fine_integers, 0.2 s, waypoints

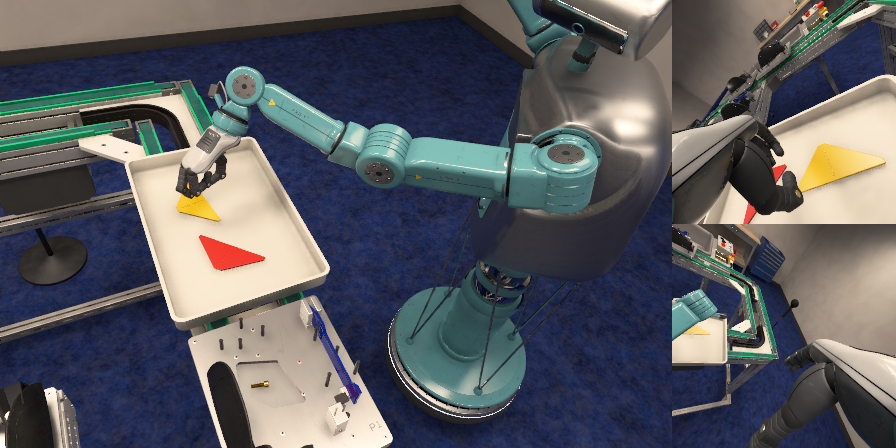R 520 0 1306, 0 0 -100, 100 0 0, 96, tips 15 -12 123, 21 106 124, 4 106 125. L 690 355 979, 0 0 -100, -31 -95 0, 15, tips 17 -26 107, 17 -68 108, 6 -43 74. Camera 304 941 1644, 13 -67 -73, -94 -31 12
52017,-25,130565,22222,22204,4,9600,1500,-1199,12308,2122,10561,12426,403,10631,12534,68969,35470,97891,-31014,4890,-73,1453,1674,-2606,10651,1728,-6807,10803,622,-4310,7428

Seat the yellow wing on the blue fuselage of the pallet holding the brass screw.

52045,-23,130564,22225,22201,6,9600,1500,-1198,12309,2123,10560,12426,403,10630,12534,69160,35406,97091,-30948,5296,-73,1767,1674,-2306,10651,1628,-7107,10802,561,-4314,7395
